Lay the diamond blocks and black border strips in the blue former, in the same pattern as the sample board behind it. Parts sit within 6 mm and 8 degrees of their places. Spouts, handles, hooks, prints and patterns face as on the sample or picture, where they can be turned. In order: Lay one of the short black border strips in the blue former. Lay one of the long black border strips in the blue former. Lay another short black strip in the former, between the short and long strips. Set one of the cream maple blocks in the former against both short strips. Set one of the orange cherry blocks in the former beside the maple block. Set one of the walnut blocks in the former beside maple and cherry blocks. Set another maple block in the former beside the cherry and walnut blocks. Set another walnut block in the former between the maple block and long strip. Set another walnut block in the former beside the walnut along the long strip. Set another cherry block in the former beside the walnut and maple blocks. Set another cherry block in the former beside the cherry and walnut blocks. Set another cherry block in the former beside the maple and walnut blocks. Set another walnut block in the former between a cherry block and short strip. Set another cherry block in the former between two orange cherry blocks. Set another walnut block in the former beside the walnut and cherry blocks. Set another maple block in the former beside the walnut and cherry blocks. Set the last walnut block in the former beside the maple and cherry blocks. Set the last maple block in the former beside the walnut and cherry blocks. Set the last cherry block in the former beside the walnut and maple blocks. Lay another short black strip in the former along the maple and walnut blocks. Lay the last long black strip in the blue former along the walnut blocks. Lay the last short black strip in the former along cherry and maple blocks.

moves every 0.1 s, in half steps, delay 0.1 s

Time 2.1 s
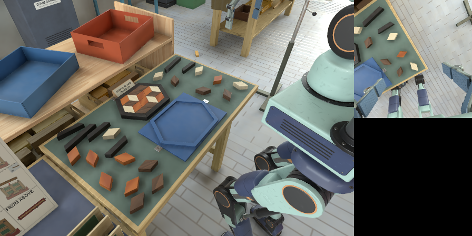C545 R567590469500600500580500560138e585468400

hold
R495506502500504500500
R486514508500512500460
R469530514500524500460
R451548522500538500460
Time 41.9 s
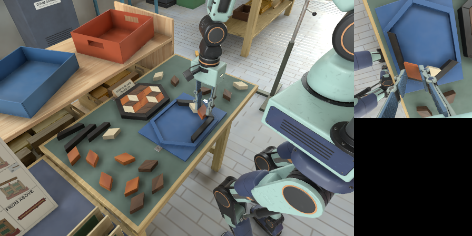C545 R528638403500600500421500561033e551483401

hold
hold
R501504503
R501510503
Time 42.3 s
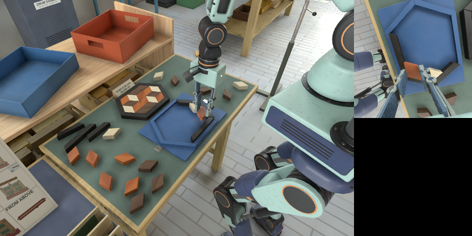C545 R528638403500600500421500561033e551484402

R499514502
R500514500
R504512501
R507510505
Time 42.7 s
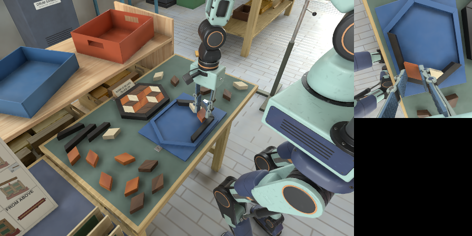C545 R528641403500600500421500561033e549486402

R507510503
R506512502
R502510501
R498506499500500500510
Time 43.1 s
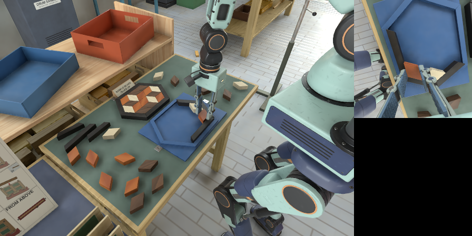C545 R529643404500600500421500561033e547487402

R498502499500500500506
hold
hold
hold
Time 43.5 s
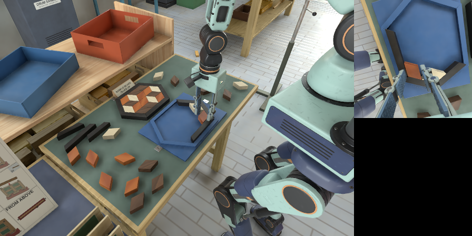C545 R529644404500600500421500561039e546488402

hold
R499496502
R502490507500502500510
R504482523500506500500
R505478544500512500500
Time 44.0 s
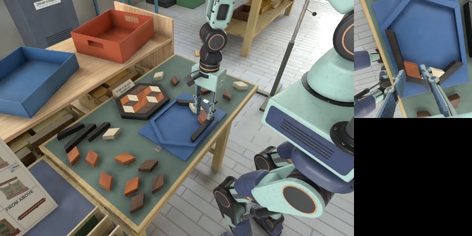C545 R529642406500600500422500563049e550486404

R505482572500520500500
R508488597500528500500
R511494613500532500500
R512500616500532500500
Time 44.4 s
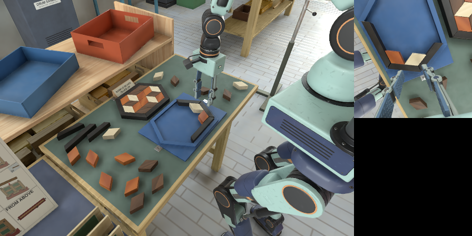C545 R531639425500600500435500576049e562487416

R511502607502530501500
R507500588502526501500
R504498562502518501500
R504500536500510500500
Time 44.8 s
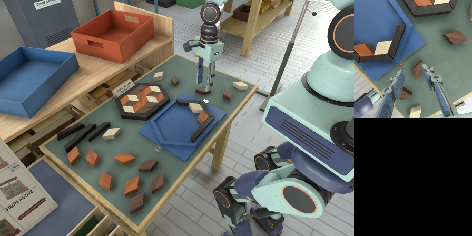C545 R533639444500600500451500587049e569491425

R503500516
R500500506
hold
hold
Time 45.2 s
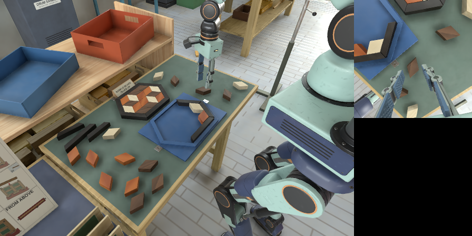C545 R533639446500600499453500588049e570492426

R503510499
R503522499500502500500
R503532499
R500534500
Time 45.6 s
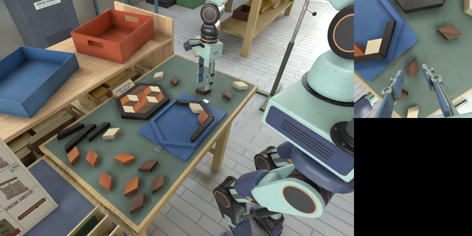C545 R534643446500600499453500588049e568494427

R500526500
R500516500
hold
R500502500
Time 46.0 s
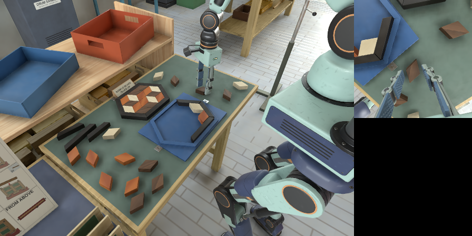C545 R534647446500600500453500588049e566497428

hold
R500500500500500500481
hold
hold
hold
